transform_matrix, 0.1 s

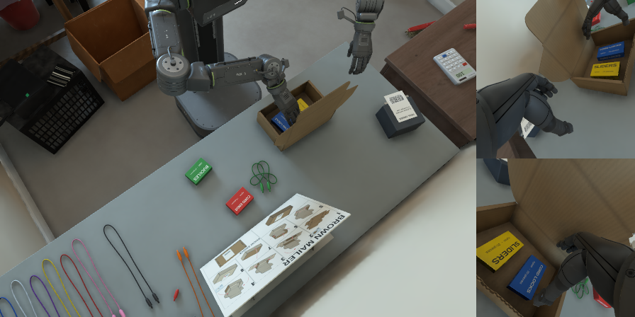R 561 -32 890, 5 0 -100, 99 15 5, 81, tips 12 -15 101, 17 91 103, 3 94 103, -11 94 100, -23 90 84. L 552 243 952, 4 -3 -100, -82 56 -6, 62, tips 13 -2 104, 18 -76 105, 3 -77 105, -11 -77 102, -22 -75 92. Base. Camera 908 -492 1939, -27 20 -94, 56 83 1
right matrix: -0.154 0.987 0.053 0.561 0.988 0.154 0.003 -0.032 -0.005 0.053 -0.999 0.890; gripper: 0.081; thumb: 0.012 -0.015 0.101; index: 0.017 0.091 0.103; middle: 0.003 0.094 0.103; ring: -0.011 0.094 0.100; little: -0.023 0.090 0.084
left matrix: -0.565 -0.824 0.044 0.552 -0.825 0.564 -0.035 0.243 0.004 -0.056 -0.998 0.952; gripper: 0.062; thumb: 0.013 -0.002 0.104; index: 0.018 -0.076 0.105; middle: 0.003 -0.077 0.105; ring: -0.011 -0.077 0.102; little: -0.022 -0.075 0.092
base: 0.000 0.000 0.000

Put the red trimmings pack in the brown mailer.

right matrix: -0.313 0.948 0.050 0.568 0.950 0.313 0.010 -0.079 -0.006 0.051 -0.999 0.910; index: 0.017 0.095 0.101; little: -0.023 0.092 0.083
left matrix: -0.565 -0.824 0.045 0.552 -0.825 0.564 -0.033 0.243 0.002 -0.056 -0.998 0.952; middle: 0.003 -0.078 0.105; little: -0.023 -0.079 0.090
